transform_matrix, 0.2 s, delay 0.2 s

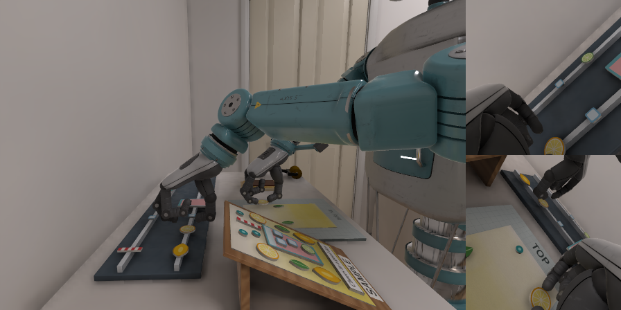R 467 13 16, 0 0 -100, 96 28 0, 12, tips 17 27 107, 18 65 108, 6 44 67. L 625 148 32, 0 0 -100, -100 1 0, 17, tips 17 -24 106, 17 -69 108, 6 -43 74. Base. Camera 554 576 234, -3 -98 -17, -100 3 -1
right matrix: -0.285 0.959 0.003 0.467 0.959 0.285 0.004 0.013 0.003 0.004 -1.000 0.016; gripper: 0.012; thumb: 0.017 0.027 0.107; index: 0.018 0.065 0.108; middle: 0.006 0.044 0.067
left matrix: -0.009 -1.000 0.001 0.625 -1.000 0.009 -0.001 0.148 0.000 -0.001 -1.000 0.032; gripper: 0.017; thumb: 0.017 -0.024 0.106; index: 0.017 -0.069 0.108; middle: 0.006 -0.043 0.074
base: 0.000 0.000 0.000

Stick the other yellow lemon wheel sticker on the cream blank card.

right matrix: -0.285 0.959 0.003 0.467 0.959 0.285 0.003 0.013 0.002 0.004 -1.000 0.004; gripper: 0.011; thumb: 0.018 0.028 0.106; index: 0.018 0.064 0.108; middle: 0.006 0.045 0.067
left matrix: -0.009 -1.000 0.001 0.625 -1.000 0.009 0.000 0.148 0.000 -0.001 -1.000 0.018; gripper: 0.018; index: 0.017 -0.069 0.107
